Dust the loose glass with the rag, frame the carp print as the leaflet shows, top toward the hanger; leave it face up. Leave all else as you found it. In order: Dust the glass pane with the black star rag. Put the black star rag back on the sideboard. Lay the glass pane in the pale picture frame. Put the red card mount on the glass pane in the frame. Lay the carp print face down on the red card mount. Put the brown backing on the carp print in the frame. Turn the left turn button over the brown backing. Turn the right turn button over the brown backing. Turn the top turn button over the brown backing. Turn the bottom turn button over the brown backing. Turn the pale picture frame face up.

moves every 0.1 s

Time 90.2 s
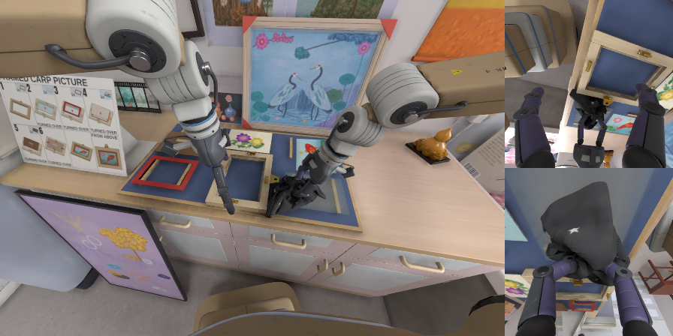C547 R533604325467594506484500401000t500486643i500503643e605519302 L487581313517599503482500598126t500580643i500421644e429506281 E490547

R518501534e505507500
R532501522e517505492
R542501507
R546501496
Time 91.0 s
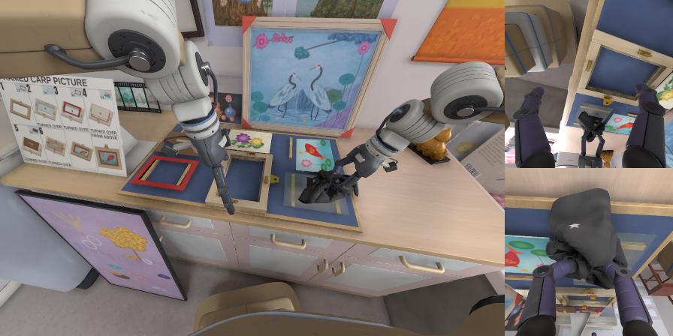C547 R563604327466594507484501401000t500486643i500502643e625524287 L487581313517599503482500598126t500580643i500421644e428506281 E490547

R508501461
R492501459
R473501472
R459501489
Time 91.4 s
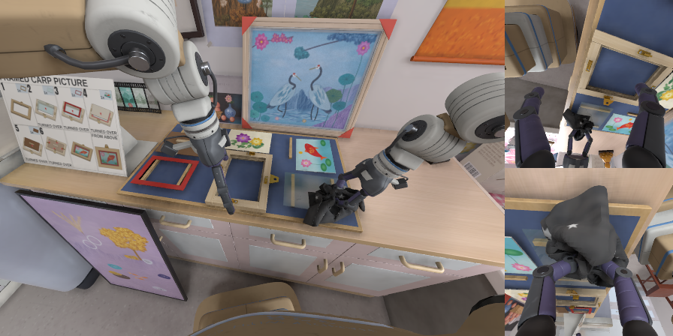C547 R557605314466594507484501401000t500486643i500502643e628526283 L486581313517599503482500598126t500580643i500421644e428506282 E490547

R452501501
R451501505
R451501508
R456501512
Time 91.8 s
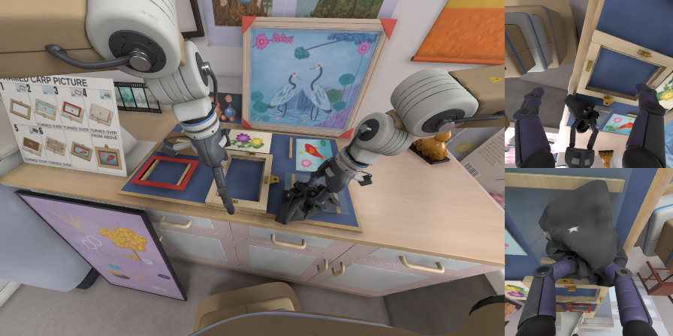C547 R538604317467594506484501401000t500486643i500502643e613521297 L487581313517599503482500598126t500580643i500421644e429506281 E490547

R470501524
R489501535
R511501534
R524501526e510502495
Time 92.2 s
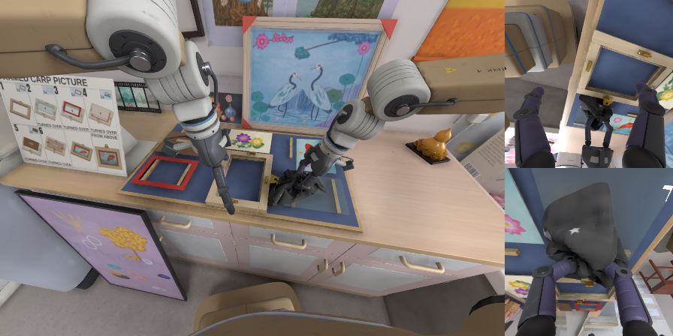C547 R536604330466594505484500401000t500486643i500503643e606521302 L487581313517599503482500598126t500580643i500421644e429506281 E490547

R521501513
hold
hold
hold
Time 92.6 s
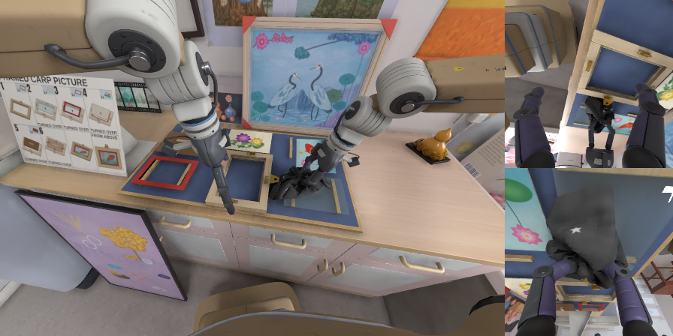C547 R540604332466594506484500401000t500486643i500502643e608521301 L487581313517599503482500598126t500580643i500421644e429506281 E490547

R503501499
R519501496
R537501493
R547501491
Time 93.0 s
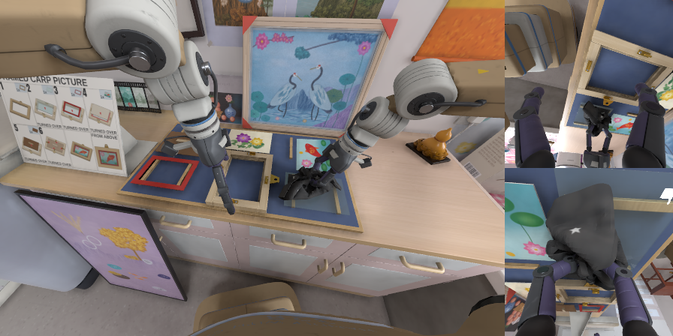C547 R550604331466594506484501401000t500486643i500502643e614522297 L487581313517599503482500598126t500580643i500421644e429506281 E490547

R548501489
R541501481
R528501475
R500501478
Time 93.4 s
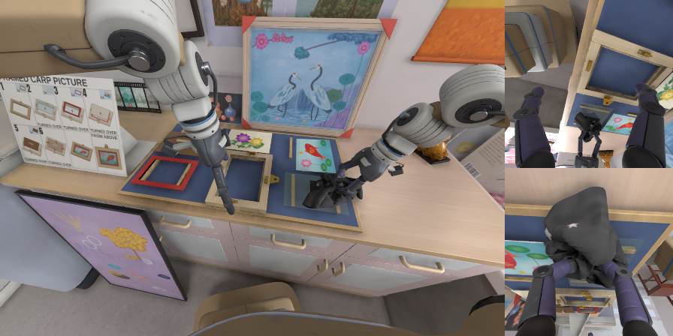C547 R563604324466594507484501401000t500486643i500502643e627526285 L486581313517599503482500598126t500580643i500421644e428506281 E490547

R473501487e485491515
R456501496
R452501503
R450500506
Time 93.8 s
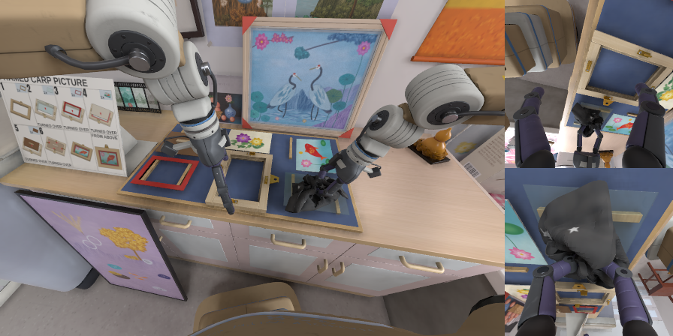C547 R547605323467594506484501401000t500486643i500502643e618522294 L486582313517599503482500598126t500580643i500421644e428506281 E490547

R455495506
R470476503
R486455500e490475496
R496442499e498469487
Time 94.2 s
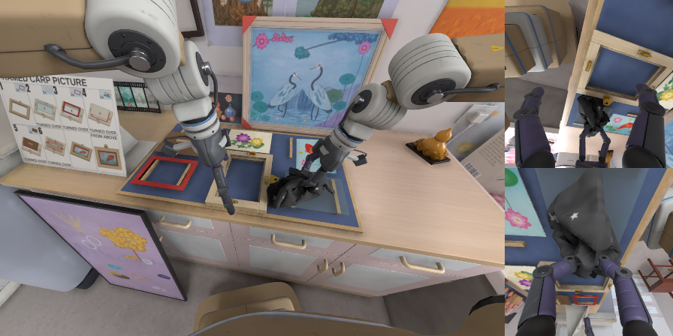C547 R537593324467594506484500401000t500486643i500502643e609516298 L487581313517599503482500598126t500580643i500421644e429506281 E490547

R499440499e498470485
R501441500500501500500
R506443503500503500500
R517451510501509501500
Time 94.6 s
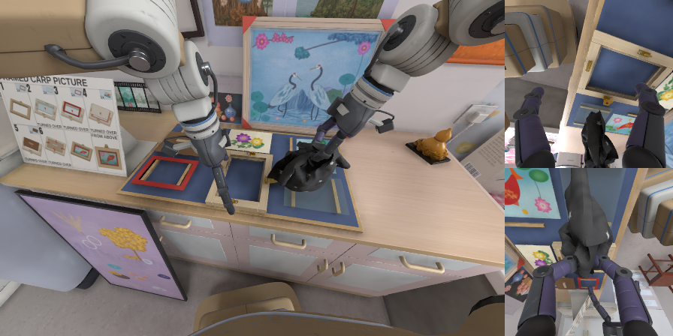C547 R539569326466594508480501402000t500486643i500502643e609505291 L487581313517599503482500598126t500580643i500421644e429506281 E490547

R528461516502514502500
R536476520502518502500
R539488522503519501500
R539497523503519501500e515506490
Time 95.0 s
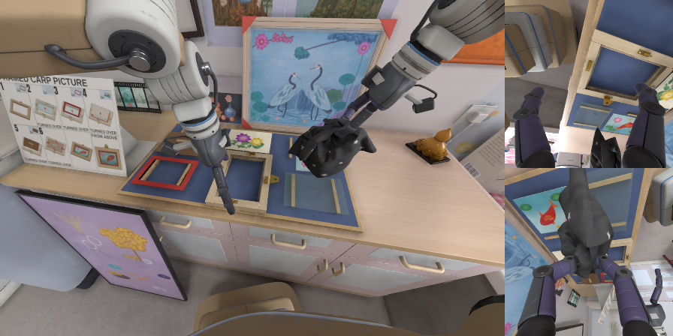C547 R553561335467592519457503410000t500486643i500502643e615504285 L487581313517599503482500598126t500580643i500421644e428506281 E490547

R538500522503519501500
R539500523503520501500
R539500523503520501500
R539500522504520502500
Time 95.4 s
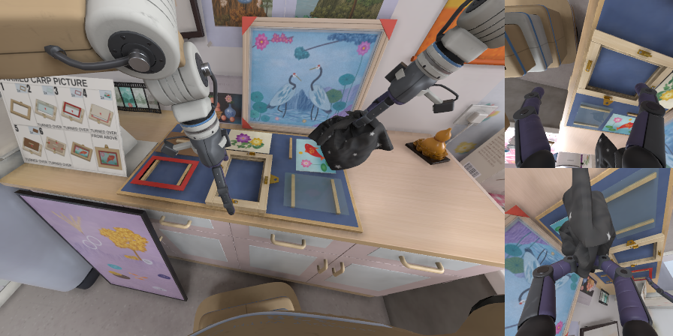C547 R570562346471590531433504425000t500486643i500502643e621508281 L486582313517599503482500598126t500580643i500421644e428506281 E490547

R539500522504520502500
R540500523504520501500
R539500523503520501500e503504498
R539500523503521501500e502503499
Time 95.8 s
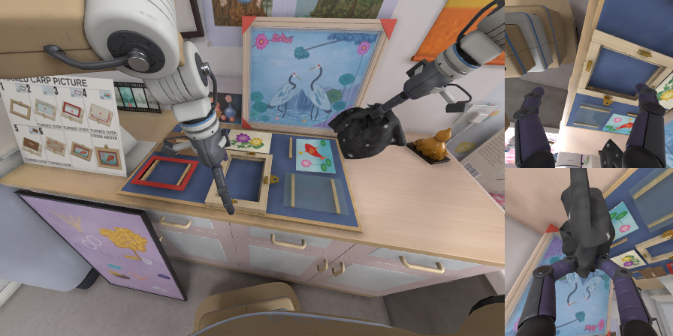C547 R587563356478588542415504447000t500486643i500502643e625512279 L486581313517599503482500598126t500580643i500421644e428506281 E490547

R539500523504520501500e501504501
R539500523504520501500e500504503
R538500523504520501500
R537499523504520501500
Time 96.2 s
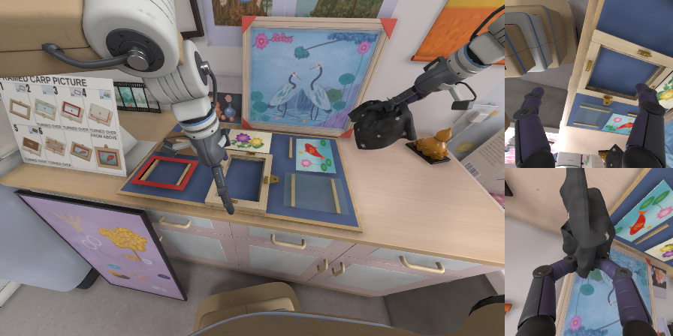C547 R604563366490586551404504474000t500486644i500502643e625513280 L486581313517599503482500598126t500580643i500421644e428506281 E490547

R538499523504520501500
R538499523504520501500
R538500522504520502500
R536500522503519501500
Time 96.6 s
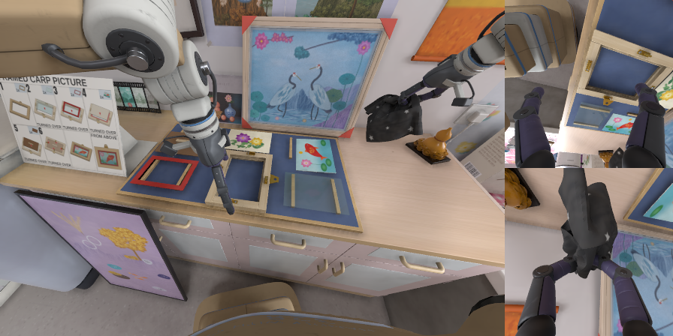C547 R620564376502583555400501502000t500486644i500502643e623514283 L486581313517599503482500598126t500580643i500421644e428506281 E490547

R532499520503517501500
R520498513503511500500t500525487
R511497506502506500500
hold
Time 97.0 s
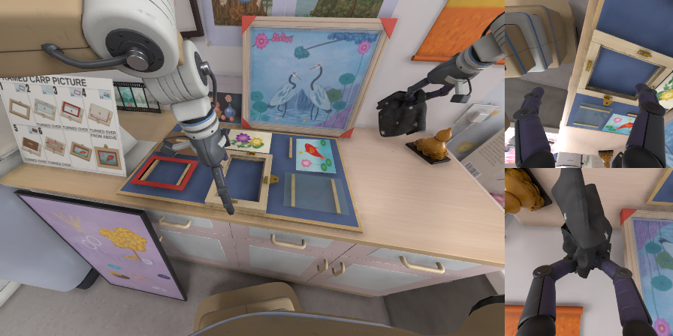C547 R629564381509582556401500515000t500486644i500502643e619514288 L486581313517599503482500598126t500580643i500421644e428506281 E490547

R500498499501501499500
hold
hold
hold
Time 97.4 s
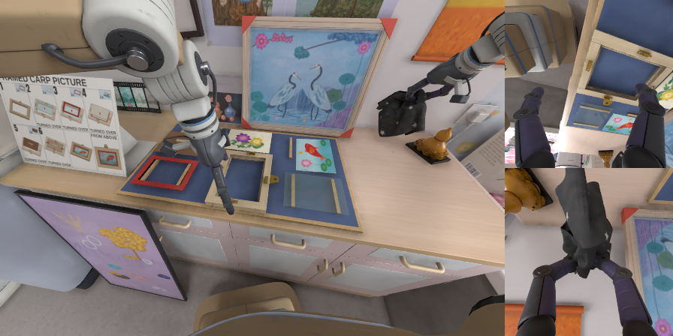C547 R629564381509582557401501516000t500486644i500502643e619514288 L486581313517599503482500598126t500580643i500421644e428506281 E490547

hold
hold
R498498499
hold
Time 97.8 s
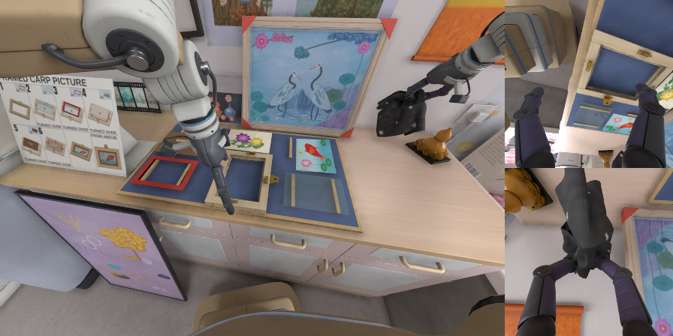C547 R628564381509582557401501516000t500486644i500502643e619514288 L486581313517599503482500598126t500580643i500421644e428506281 E490547

hold
hold
hold
hold
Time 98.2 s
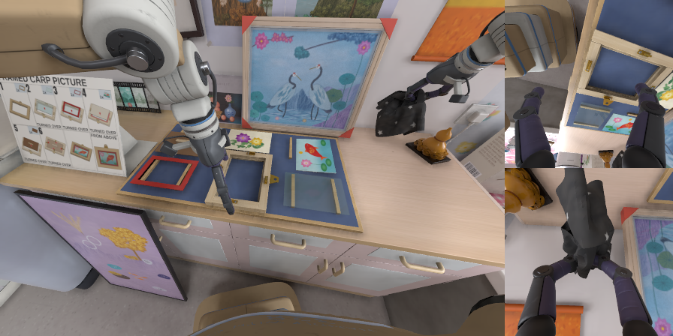C547 R628564382509582557401501516000t500486644i500502643e619514288 L486581313517599503482500598126t500580643i500421644e428506281 E490547

hold
hold
hold
hold
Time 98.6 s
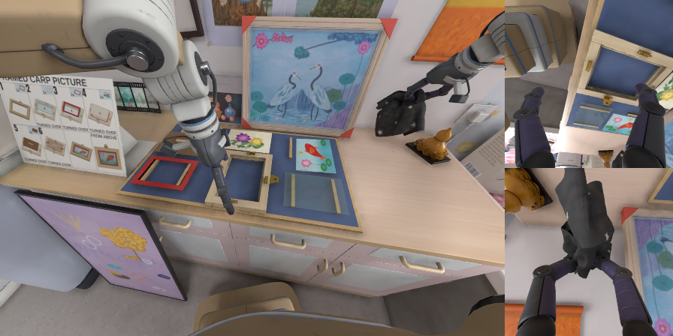C547 R628564381509582557401501516000t500486644i500502643e619514288 L486581313517599503482500598126t500580643i500421644e428506281 E490547

hold
hold
hold
hold
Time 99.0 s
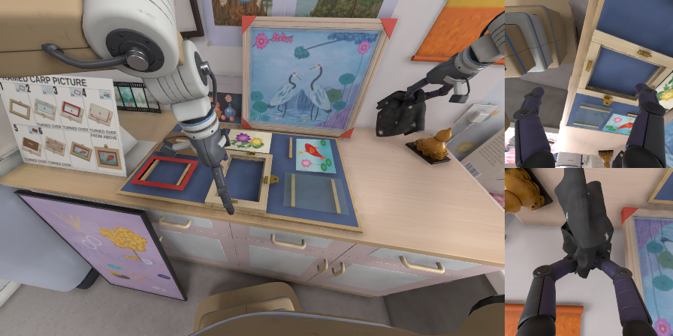C547 R628564381509582557401501516000t500486644i500502643e619514288 L486581313517599503482500598126t500580643i500421644e428506281 E490547

hold
hold
hold
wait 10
R499517498
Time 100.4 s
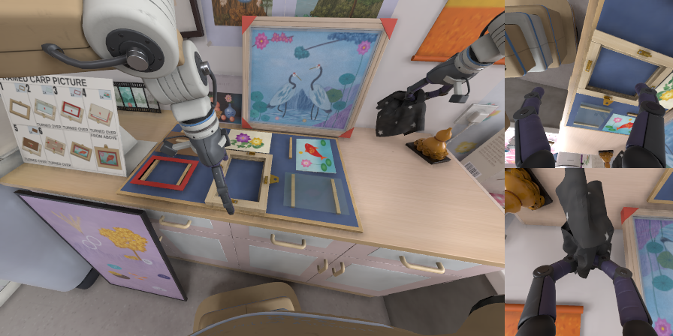C547 R628564381509582557401501516000t500486644i500502643e619514288 L486581313517599503482500598126t500580643i500421644e428506281 E490547

R499536498
R499547498
R499545498
R499545498
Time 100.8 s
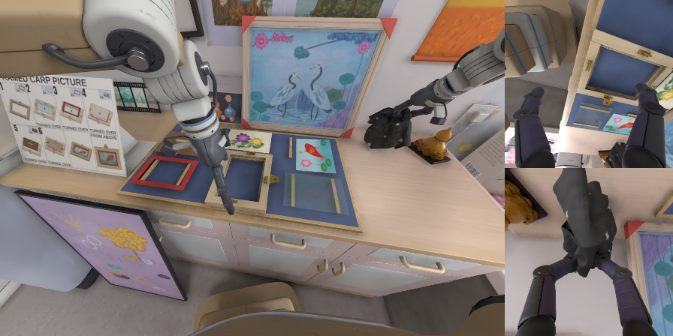C547 R628581381510582557401501516000t500486644i500502643e624523287 L486581313517599503482500598126t500580643i500421644e428506281 E490547

R499544498
R499542498500500501500
R499537498
R499530498
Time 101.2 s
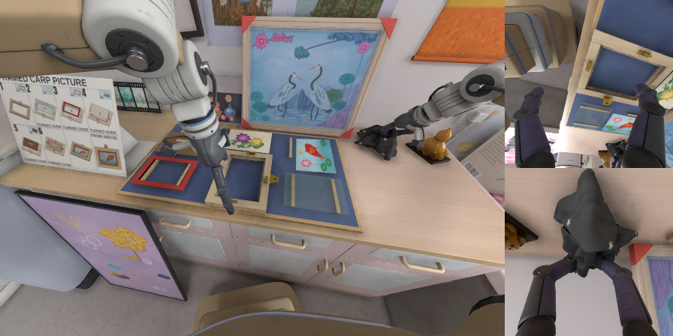C547 R628600382509582556401500516000t500486644i500502643e626531288 L486581313517599503482500598126t500580643i500421644e428506281 E490547

R499522498
R499513498
R499505498
R499500499
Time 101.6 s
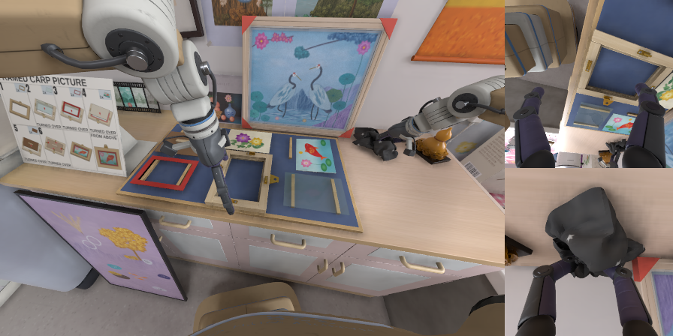C547 R628607381509582556401500516000t500486644i500502643e626534288 L486581313517599503482500598126t500580643i500421644e428506281 E490547

hold
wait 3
Rt500520490i500474482
Rt500506497i500496496
Rt500491502i500519503
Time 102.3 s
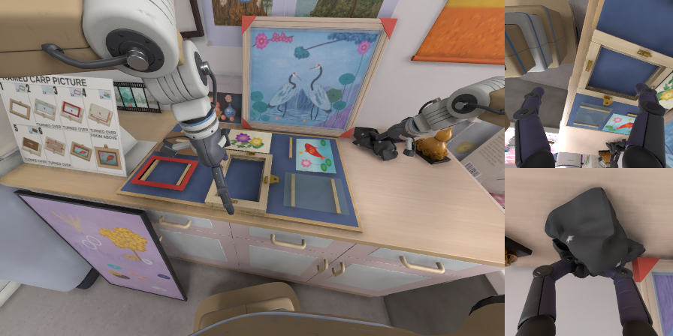C547 R628607381509582557401500516002t500486644i500504643e626534288 L486581313517599503482500598126t500580643i500421644e428506281 E490547

Rt500487502i500524503
Rt500486503i500525504
Rt500494501i500512502
hold
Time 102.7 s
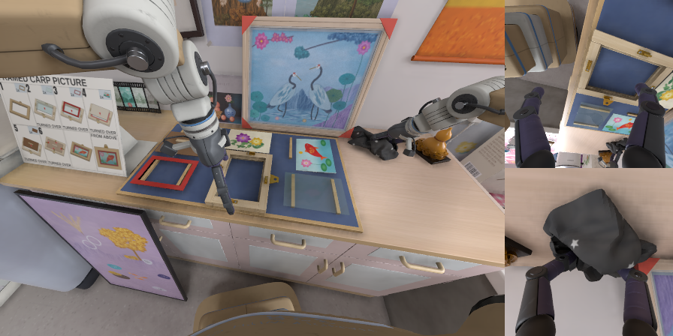C547 R628607381509582557401500516039t500472646i500527647e626534288 L486581313517599503482500598126t500580643i500421644e428506281 E490547

hold
Ri500499500
hold
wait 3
R499480496t500491500i500509500
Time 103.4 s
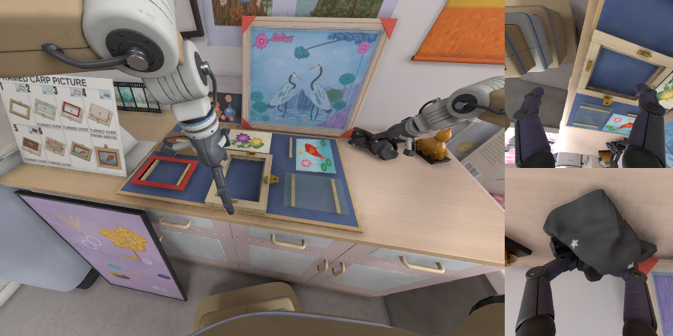C547 R628607381509582557401500516038t500473646i500527647e626534288 L486581313517599503482500598126t500580643i500421644e428506281 E490547

R498462494t500479500i500521500
R496452493500499499500t500470500i500531500
R493455492499497499500t500466499i500536499
R485463492497491498500t500466495i500536494
